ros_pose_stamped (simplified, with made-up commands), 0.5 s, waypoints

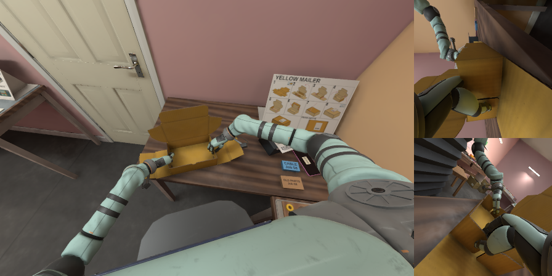R 415 -144 843, -4 15 -99, 3 99 14, 0, tips 13 35 104, 18 44 105, 3 45 105. L 453 82 829, 72 -15 -68, 0 98 -21, 0, tips 12 -34 104, 18 -42 106, 4 -45 105. Base. Head -14 52. Camera 85 -19 1454, 56 -15 -81, -24 -97 1
right_pose: {position: {x: 0.4148, y: -0.1443, z: 0.8435}, orientation: {x: -0.015, y: -0.997, z: -0.073, w: 0.021}}
right_gripper: {position: 0.0000}
right_thumb: {thumb_x: 0.0132, thumb_y: 0.0347, thumb_z: 0.1037}
right_index: {index_x: 0.0184, index_y: 0.0438, index_z: 0.1049}
right_middle: {middle_x: 0.0028, middle_y: 0.0450, middle_z: 0.1054}
left_pose: {position: {x: 0.4527, y: 0.0820, z: 0.8288}, orientation: {x: -0.044, y: 0.914, z: -0.099, w: 0.390}}
left_gripper: {position: 0.0000}
left_thumb: {thumb_x: 0.0116, thumb_y: -0.0342, thumb_z: 0.1043}
left_index: {index_x: 0.0184, index_y: -0.0424, index_z: 0.1055}
left_middle: {middle_x: 0.0044, middle_y: -0.0454, middle_z: 0.1051}
base: {forward: 0.0000, left: 0.0000, turn_left: 0.000}
head: {pan: -0.244, tilt: 0.908}

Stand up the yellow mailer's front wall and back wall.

right_pose: {position: {x: 0.4147, y: -0.1447, z: 0.8433}, orientation: {x: -0.016, y: -0.997, z: -0.071, w: 0.019}}
right_thumb: {thumb_x: 0.0131, thumb_y: 0.0336, thumb_z: 0.1038}
right_index: {index_x: 0.0180, index_y: 0.0449, index_z: 0.1049}
right_middle: {middle_x: 0.0030, middle_y: 0.0461, middle_z: 0.1055}
left_pose: {position: {x: 0.4515, y: 0.0815, z: 0.8206}, orientation: {x: -0.049, y: 0.898, z: -0.104, w: 0.425}}
left_thumb: {thumb_x: 0.0167, thumb_y: -0.0612, thumb_z: 0.0903}
left_index: {index_x: 0.0153, index_y: -0.0237, index_z: 0.0960}
left_middle: {middle_x: 0.0044, middle_y: -0.0354, middle_z: 0.1006}
